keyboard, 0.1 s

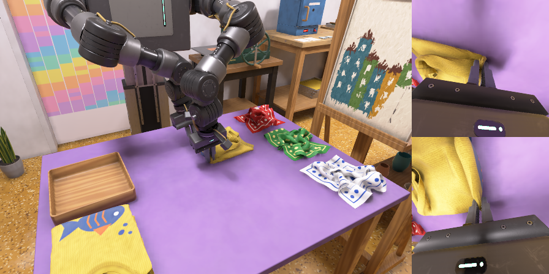R -46 515 829, 22 97 -4, -87 18 -46, 7. L 13 516 714, 6 96 26, -89 17 -42, 8. Base. Camera 1335, 0 52 85, 100 0 0

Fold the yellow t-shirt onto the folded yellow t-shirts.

R> x2 L> x1
